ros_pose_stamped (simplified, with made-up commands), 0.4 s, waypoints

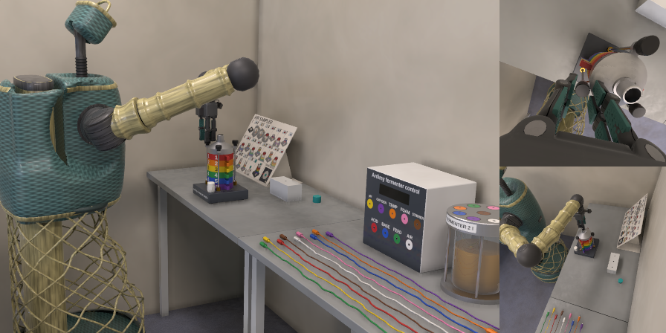R 572 -2 254, 0 0 -100, 6 -100 0, 30. Base. Camera -618 -2487 780, 48 85 -23, 87 -49 2
pose: {position: {x: 0.5717, y: -0.0018, z: 0.2539}, orientation: {x: -1.000, y: -0.031, z: -0.002, w: 0.000}}
gripper: {position: 0.0302}
base: {forward: 0.0000, left: 0.0000, turn_left: 0.000}

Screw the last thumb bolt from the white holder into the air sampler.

pose: {position: {x: 0.5719, y: -0.0017, z: 0.2531}, orientation: {x: -0.896, y: -0.444, z: -0.001, w: 0.002}}
base: {forward: 0.0002, left: 0.0000, turn_left: 0.000}
